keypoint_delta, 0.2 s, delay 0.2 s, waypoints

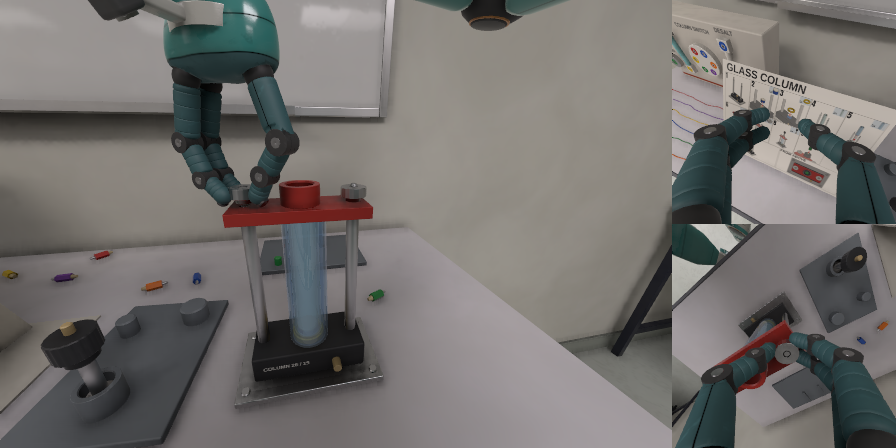R -86 45 214, 0 100 1, -94 0 35, 16, tips 0 -16 145, 12 14 146, -12 19 147. L -533 -46 76, -44 53 72, 85 0 52, 31, tips 0 25 145, 12 -24 147, -12 -23 146. Base. Head -42 21. Camera 1056, 0 36 93, 100 0 0

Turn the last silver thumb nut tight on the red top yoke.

R500500503472500491528500509t500515493i500490496m500486495 L500501501504500503496500498t500500500i500500500m500500500 B500500500 E501500
